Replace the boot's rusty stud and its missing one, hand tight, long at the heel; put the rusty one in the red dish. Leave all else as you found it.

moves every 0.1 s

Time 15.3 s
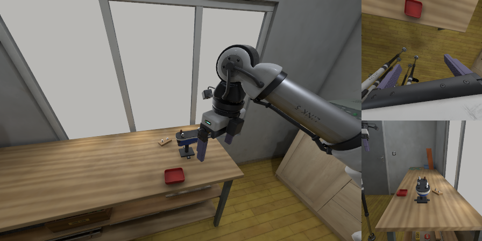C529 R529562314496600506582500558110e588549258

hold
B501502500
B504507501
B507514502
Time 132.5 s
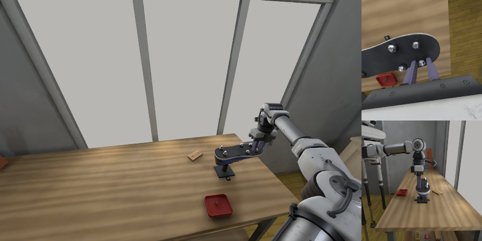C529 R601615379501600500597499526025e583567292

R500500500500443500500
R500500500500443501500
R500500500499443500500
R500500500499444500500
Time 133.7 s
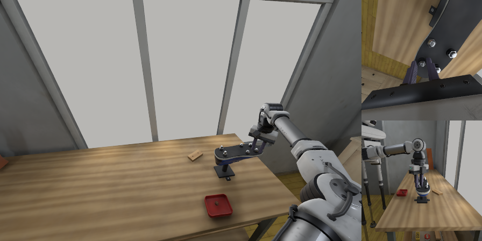C529 R601615379501600500423500563025e584569291

hold
R500500500499500500475
hold
hold
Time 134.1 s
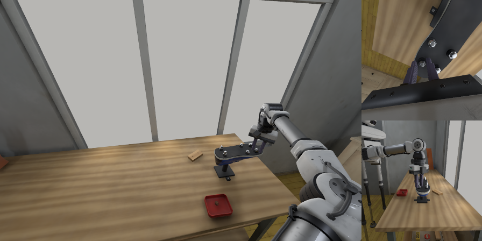C529 R601615379501600500422501563024e583569292

R500500500
hold
R500500500501514500500
R500500500501534500500
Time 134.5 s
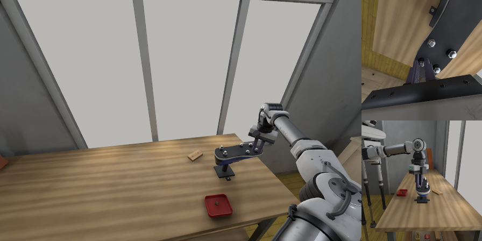C529 R601615379501600500426501568015e584569292

R500500500501549500500
R501500500500553500500
R501500500501554500500
R501500500501554500500
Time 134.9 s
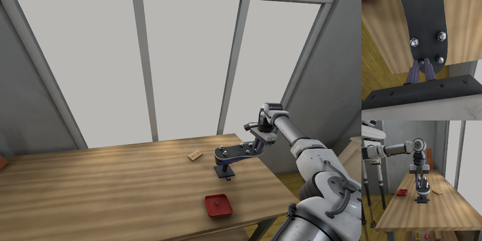C529 R601615379500600499480501598015e583569292

R501500500501554500500e501503499
R501500499500554499500
R500500499501554499500
R500500499501554499500
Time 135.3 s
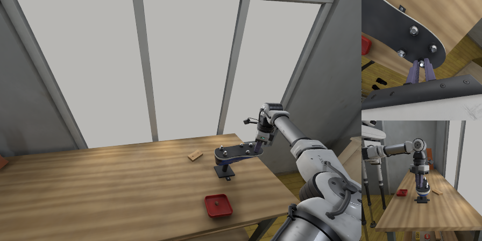C529 R601615379500600500562500579015e584569292

R501500499500554500500
R501500499500554500500
R501500499500554499500
R500500499500554499500
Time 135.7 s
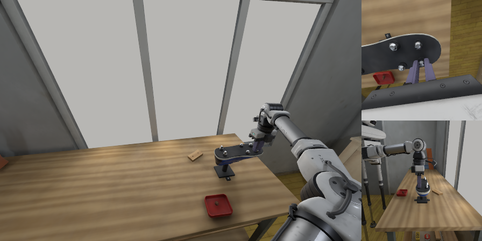C529 R601615379500600500599500514015e583568292

R500500499500554500500
R500500499501554500500
R500500499500554499500
R500500499500553499500
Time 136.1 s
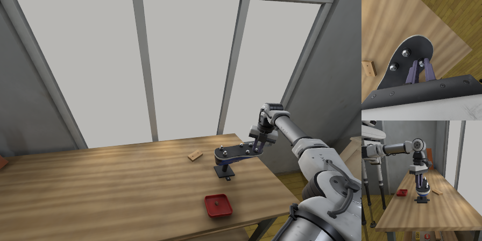C529 R601615379500600500581500441015e583567292

R500500499500549500500
R500500499500541500500
R500500499500534500500
R500500499500528500500
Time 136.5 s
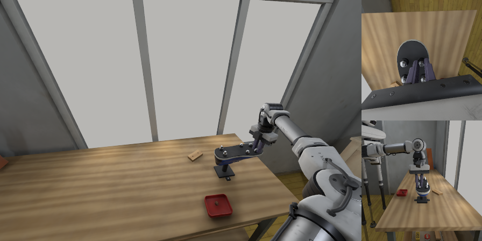C529 R601615379500600500533500405015e583566291

R500500499500524500500
R500500499500520500500
R500500499500515500500
R500500499500509500500
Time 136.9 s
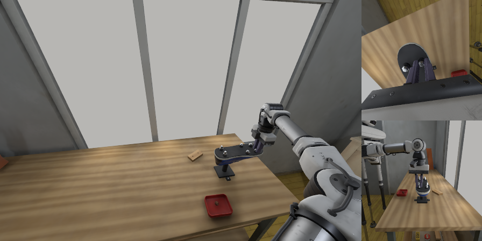C529 R601615379500600501504501400015e583565291

R500500499499505500500
R500500499499504500500
R500500499500504500500
R500500499500504500500
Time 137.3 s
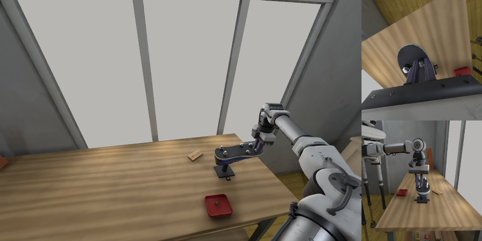C529 R601615379500600500498500400015e583565291

R500500499500504500500
R500500500500499500500
hold
hold
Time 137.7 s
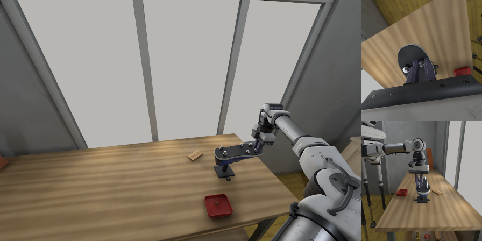C529 R601615379500600500498500400015e583565291

hold
hold
R500500500500500500515
hold
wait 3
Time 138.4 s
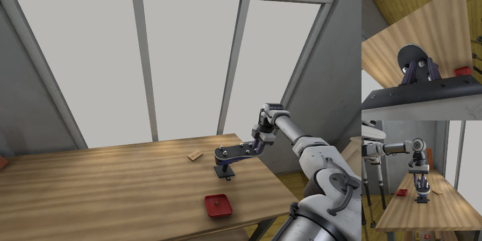C529 R601615379500600500498500400030e583565291

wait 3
R500496500
R500492500
R500485500502500498500
R501480501505500496505
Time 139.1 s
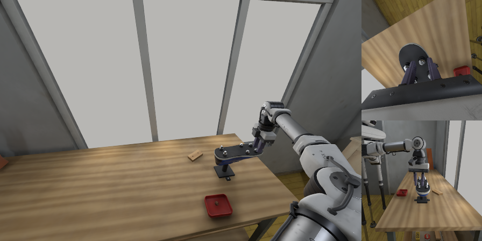C529 R601612379501600501498501400030e583564291

R502474502509500493500
R503472503514500490510
R503471504518500486500
R504470505521500484505
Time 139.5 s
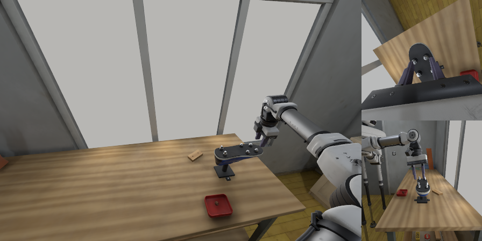C529 R603601381515597520499520402040e586557280

R504469506522500484500
R504470505522500484504
R503472505521499485500
R502476504518499487500e506503475
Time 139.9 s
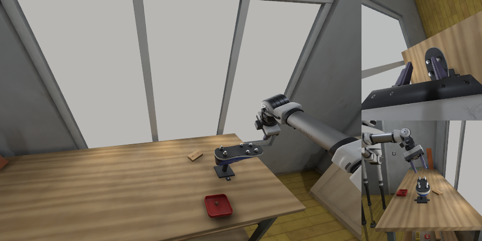C529 R604588383535581548507549413049e588552266

R501483502513500491500
R501489501508500494500
R501494501504500497500
hold
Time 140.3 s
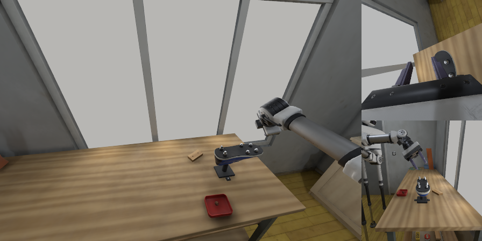C529 R604583383542569558512559420049e590553261

hold
hold
hold
hold
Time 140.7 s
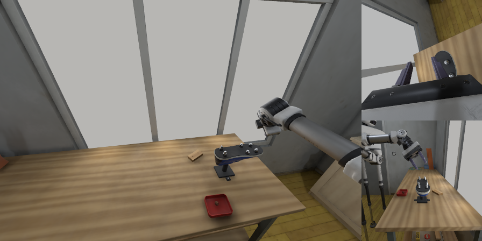C529 R605583384542569558512559420049e590553261

hold
hold
hold
hold
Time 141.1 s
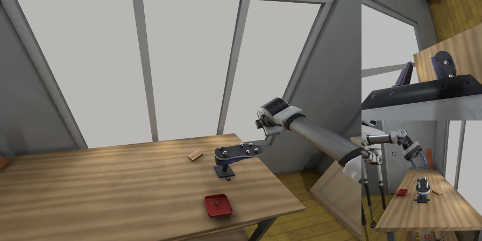C529 R605583384542570558512559420049e590553261

done
